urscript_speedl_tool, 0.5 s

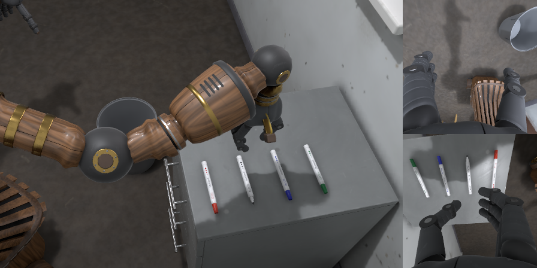R 150 764 533, 0 100 0, -98 0 -20, 33, tips 0 -26 145, 23 24 146, 0 24 146, -23 24 146. L -591 925 1111, 0 100 0, 84 0 -55, 126, tips 0 76 145, 23 -74 147, 0 -74 147, -23 -74 147. Camera 1557, 3 82 58, 100 -4 0

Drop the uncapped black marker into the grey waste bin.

speedl(in_tool([0.001, 0.000, 0.089, 0.00, 0.00, 0.00]), a=5) # right
rq_move(188) # right
set_thumb([0.000, 0.000, 0.000]) # right
set_index([0.000, 0.000, 0.000]) # right
set_middle([0.000, 0.000, 0.000]) # right
set_ring([0.000, 0.000, 0.000]) # right
speedl(in_tool([0.001, -0.002, 0.090, 0.00, 0.00, 0.00]), a=5) # left
rq_move(0) # left
set_thumb([0.000, 0.000, 0.000]) # left
set_index([0.000, 0.000, 0.000]) # left
set_middle([0.000, 0.000, 0.000]) # left
set_ring([0.000, 0.000, 0.000]) # left
